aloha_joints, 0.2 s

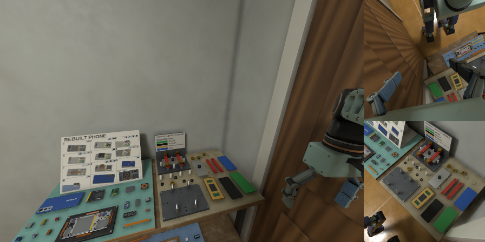R joints 42 -9 -1 107 0 81 -44, 267 -232 263, 0 0 -100, 0 100 0, 138. Torso joints 290. Base. Head 0 20. Camera 13 134 603, 94 0 -34, 0 -100 0
[0.742, -0.149, -0.025, 1.870, -0.005, 1.421, -0.766, 1.00, 0.290, 0.000, 0.000, 0.000, 0.000, 0.350]

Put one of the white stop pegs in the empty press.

[0.742, -0.150, -0.026, 1.870, -0.004, 1.421, -0.768, 1.00, 0.290, 0.045, -0.029, 0.107, 0.000, 0.350]
